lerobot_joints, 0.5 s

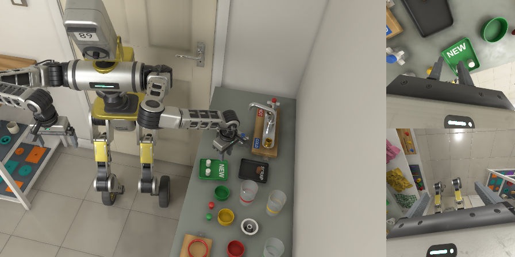R joints 120 34 -93 102 -62 98 -110, 388 -111 258, 0 0 -100, 0 -100 0, 110. L joints 107 -5 101 112 78 75 120, 287 494 91, 0 1 -100, 70 -72 0, 34. Torso joints 386. Camera 1116 371 1190, -66 -1 -75, -3 100 2
{"right_j1.pos": 120.2, "right_j2.pos": 33.7, "right_j3.pos": -93.1, "right_j4.pos": 102.3, "right_j5.pos": -62.4, "right_j6.pos": 98.0, "right_j7.pos": -110.1, "right_grip.pos": 100, "left_j1.pos": 106.5, "left_j2.pos": -4.6, "left_j3.pos": 101.3, "left_j4.pos": 112.3, "left_j5.pos": 78.3, "left_j6.pos": 74.6, "left_j7.pos": 119.5, "left_grip.pos": 31, "t1.pos": 385.5}

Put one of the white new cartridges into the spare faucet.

{"right_j1.pos": 120.1, "right_j2.pos": 33.8, "right_j3.pos": -93.2, "right_j4.pos": 102.5, "right_j5.pos": -62.5, "right_j6.pos": 97.8, "right_j7.pos": -110.0, "right_grip.pos": 100, "left_j1.pos": 107.5, "left_j2.pos": -16.2, "left_j3.pos": 104.6, "left_j4.pos": 124.5, "left_j5.pos": 81.1, "left_j6.pos": 72.8, "left_j7.pos": 119.3, "left_grip.pos": 31, "t1.pos": 386.8}
